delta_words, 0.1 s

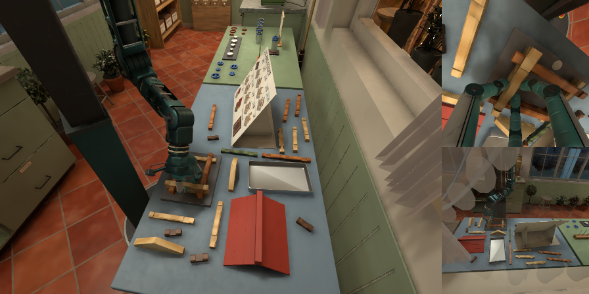R -132 608 430, 2 100 10, 16 -10 98, 21, tips 0 -22 153, 15 8 152, -15 8 152. Base. Camera 666, -2 71 70, 100 3 0

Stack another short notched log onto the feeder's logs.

R down 1 tipaway 0 open 1t500499500i501501500m499501500 B500500500
